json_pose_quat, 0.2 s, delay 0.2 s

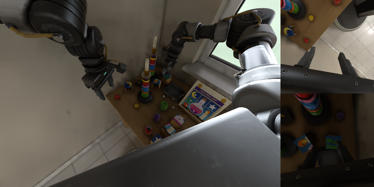R 594 -406 144, 15 -1 -99, 39 -92 7, 51. L 411 17 317, 0 0 -100, -76 65 0, 63. Base. Head -20 54. Camera 118 -26 660, 55 -20 -81, -34 -94 0
{"right": {"position": [0.594, -0.406, 0.144], "rotation": [0.018, 0.977, 0.199, 0.075], "gripper": 0.051}, "left": {"position": [0.411, 0.017, 0.317], "rotation": [0.002, -0.418, 0.908, -0.001], "gripper": 0.063}, "base": [0.000, 0.000, 0.000], "head": [-0.352, 0.949]}

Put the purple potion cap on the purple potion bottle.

{"right": {"position": [0.672, -0.444, 0.090], "rotation": [0.011, 0.993, 0.002, 0.115]}, "left": {"rotation": [0.001, -0.418, 0.908, -0.001]}, "head": [-0.350, 0.949]}
